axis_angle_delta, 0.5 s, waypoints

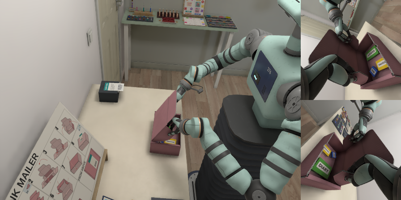R 413 -98 143, 43 -2 -90, 43 88 19, 0, tips 11 31 104, 17 39 102, 3 44 106. L 422 83 143, 43 -3 -90, -33 93 -18, 0, tips 11 -31 104, 17 -38 103, 4 -44 106. Base. Camera 521 779 907, 0 -77 -64, -100 -5 6

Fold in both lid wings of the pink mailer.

right position: -2.0 -0.3 -3.8; rotation: -0.43 -0.75 0.50 30.6; thumb: 0.8 3.2 -1.8; index: -0.1 -1.5 -0.9; middle: 0.1 -1.5 -0.9
left position: -2.0 0.5 -3.8; rotation: 0.34 -0.80 -0.49 30.5; gripper: 0.1; thumb: 0.9 -3.3 -2.0; index: -0.2 1.6 -1.0; middle: 0.1 1.6 -0.9
base: 0.0 0.0 0.0
